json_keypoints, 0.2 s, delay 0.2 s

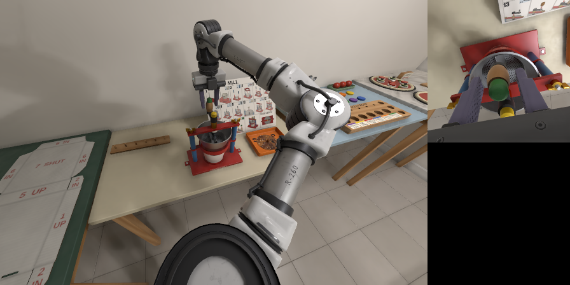R 762 47 267, 1 0 -100, 35 -94 1, 44. Camera 251 4 567, 70 4 -71, 5 -100 0
{"arm": {"points": [760.9, 47.1, 387.2, 751.2, 76.6, 267.0, 773.6, 16.9, 267.4]}}

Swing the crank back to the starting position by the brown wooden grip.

{"arm": {"points": [760.4, 47.1, 387.4, 754.2, 67.0, 267.3, 769.4, 26.6, 267.5]}}
